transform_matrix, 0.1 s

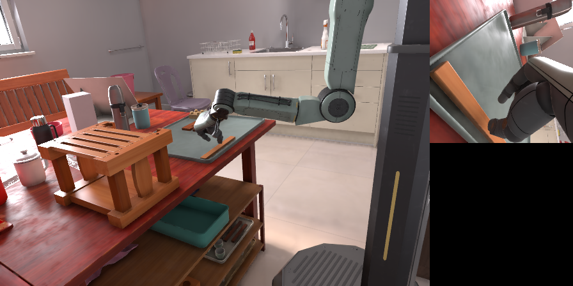R 537 105 47, 16 -55 -82, 98 20 6, 19, tips 19 29 149, 20 83 151, 8 52 89, -13 49 79. Base. Camera -258 901 469, 66 -66 -36, -73 -68 -9
matrix: -0.128 0.978 0.164 0.537 0.810 0.198 -0.553 0.105 -0.573 0.062 -0.817 0.047; gripper: 0.019; thumb: 0.019 0.029 0.149; index: 0.020 0.083 0.151; middle: 0.008 0.052 0.089; ring: -0.013 0.049 0.079
base: 0.000 0.000 0.000

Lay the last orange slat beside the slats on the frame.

matrix: -0.133 0.979 0.154 0.530 0.808 0.197 -0.556 0.103 -0.574 0.051 -0.817 0.047; gripper: 0.018; thumb: 0.019 0.030 0.149; index: 0.020 0.083 0.150
